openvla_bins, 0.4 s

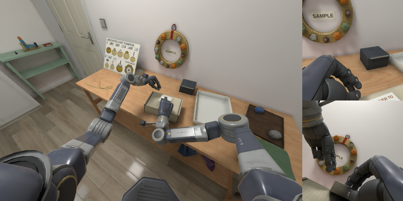R 78 8 652, 12 -29 95, 19 -93 -31, 0, tips 16 42 123, 23 52 125, 6 52 124, -10 43 57, -22 42 52. L 54 -91 717, 64 59 49, -39 80 -46, 0, tips 15 -37 124, 24 -51 126, 6 -51 125, -10 -41 66, -22 -39 59. Base. Camera 1398, 0 -70 -72

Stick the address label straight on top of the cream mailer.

128 129 128 128 128 128 0 128 128 128 128 128 128 128 128 128 128 128 128 128 128 128 146 144 123 128 128 128 1 129 117 124 127 134 126 127 134 125 128 128 127 128 128 128 128 128 128
